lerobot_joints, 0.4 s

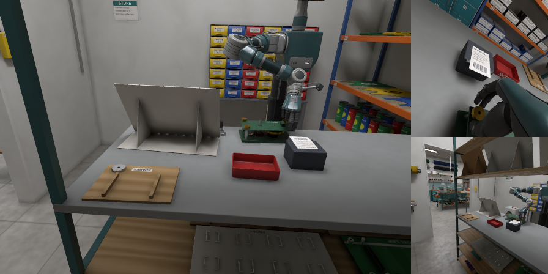R joints 90 46 -115 116 -140 75 -72, 522 -151 82, 0 0 -100, 92 -39 0, 30, tips 12 24 124, 23 69 125, 6 69 125, -11 42 58, -22 41 52. Torso joints 761. Base. Camera 1527 -602 455, -92 5 -39, 5 100 2
{"j1.pos": 89.9, "j2.pos": 46.1, "j3.pos": -114.9, "j4.pos": 116.2, "j5.pos": -140.2, "j6.pos": 75.5, "j7.pos": -71.9, "grip.pos": 31, "thumb_x.pos": 12.3, "thumb_y.pos": 24.1, "thumb_z.pos": 124.4, "index_x.pos": 23.4, "index_y.pos": 69.2, "index_z.pos": 124.7, "middle_x.pos": 6.2, "middle_y.pos": 69.5, "middle_z.pos": 125.3, "ring_x.pos": -10.6, "ring_y.pos": 41.9, "ring_z.pos": 57.9, "little_x.pos": -22.0, "little_y.pos": 41.3, "little_z.pos": 52.0, "t1.pos": 761.3, "forward.pos": 0.0, "left.pos": 0.0, "turn_left.pos": 0.0}

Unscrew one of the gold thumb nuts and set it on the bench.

{"j1.pos": 85.8, "j2.pos": 32.5, "j3.pos": -108.0, "j4.pos": 101.3, "j5.pos": -119.1, "j6.pos": 101.7, "j7.pos": -33.7, "grip.pos": 36, "thumb_x.pos": 14.3, "thumb_y.pos": 22.3, "thumb_z.pos": 124.4, "index_x.pos": 23.4, "index_y.pos": 71.1, "index_z.pos": 124.8, "middle_x.pos": 6.2, "middle_y.pos": 72.2, "middle_z.pos": 125.3, "ring_x.pos": -10.1, "ring_y.pos": 41.3, "ring_z.pos": 62.5, "little_x.pos": -21.1, "little_y.pos": 39.5, "little_z.pos": 58.2, "t1.pos": 763.3, "forward.pos": 0.1, "left.pos": -0.1, "turn_left.pos": 0.0}
